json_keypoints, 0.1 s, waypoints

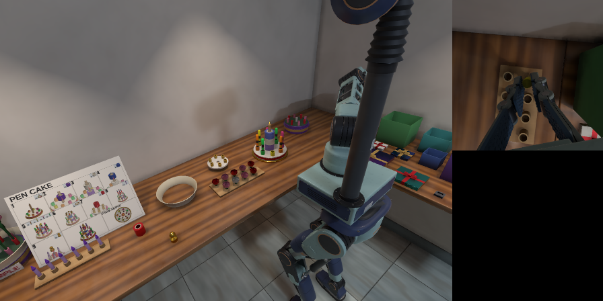R 300 -734 119, 9 -30 -95, -94 -33 2, 15. Base. Camera -317 709 773, 73 -44 -53, -57 -82 -11
{"arm": {"points": [289.4, -697.7, 232.8, 316.8, -728.0, 118.7, 283.9, -739.7, 119.2]}, "base": [0.0, 0.0, 0.000]}

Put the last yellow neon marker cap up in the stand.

{"arm": {"points": [296.9, -665.0, 273.7, 320.2, -696.8, 159.6, 295.4, -705.6, 160.0]}, "base": [-0.3, 0.3, -0.001]}
